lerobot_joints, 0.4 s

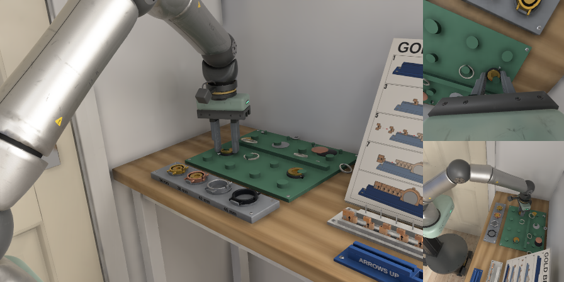R joints -4 45 21 79 -17 59 2, 626 174 17, 0 0 -100, -44 90 0, 32. Torso joints 487. Camera -36 -548 404, 61 71 -35, 73 -67 -9
{"j1.pos": -3.9, "j2.pos": 44.7, "j3.pos": 20.5, "j4.pos": 79.2, "j5.pos": -16.8, "j6.pos": 59.2, "j7.pos": 1.7, "grip.pos": 29, "t1.pos": 487.2}

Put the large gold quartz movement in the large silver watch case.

{"j1.pos": -3.8, "j2.pos": 44.2, "j3.pos": 20.6, "j4.pos": 79.3, "j5.pos": -16.7, "j6.pos": 59.5, "j7.pos": 1.7, "grip.pos": 23, "t1.pos": 487.0}
